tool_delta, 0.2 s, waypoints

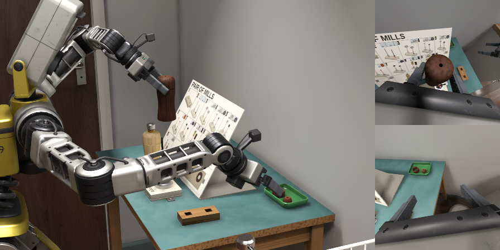R 172 621 1397, 55 66 51, 68 0 -73, 110. L -78 451 1754, 74 67 -8, -11 0 -99, 57. Base. Camera 773, -1 31 95, 100 2 0

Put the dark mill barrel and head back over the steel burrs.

R500500500500500500500 L490545504508500493489 B500500500
